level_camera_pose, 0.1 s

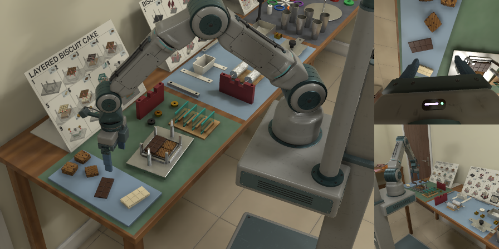R -207 1079 1136, 0 100 0, 27 0 96, 92. Base. Camera 1982, 1 64 77, 100 -1 0
R448770534500600500527500596092 B500500500

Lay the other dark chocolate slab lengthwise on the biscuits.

R442777526500600500522500597092
